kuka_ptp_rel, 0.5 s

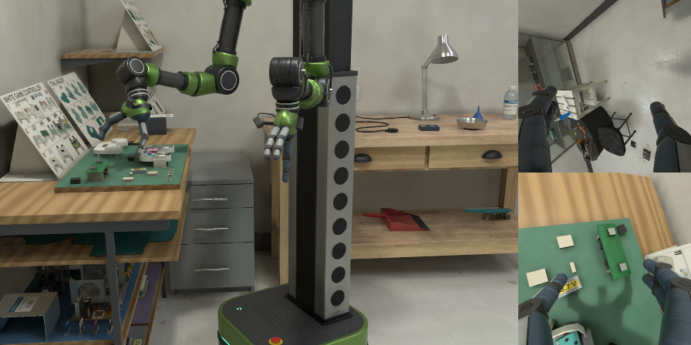R joints -9 8 97 29 -101 40, 579 -84 115, 55 14 -82, 72 -58 38, 108, tips 0 -63 146, 12 62 147, -12 62 147. L joints 43 -13 123 -1 -114 -1, 346 470 130, 43 40 -81, -60 -54 -59, 126, tips 0 75 145, 12 -74 147, -12 -74 147. Torso joints 751. Base. Camera 1059 1621 474, -48 -84 -26, -87 50 -1

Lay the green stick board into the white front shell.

R: PTP_REL {A1 0.66, A2 10.65, A3 -15.68, A4 7.18, A5 14.43, A6 44.82}
L: PTP_REL {A1 0.05, A2 -0.03, A3 0.03, A4 0.01, A5 0.00, A6 -0.04}
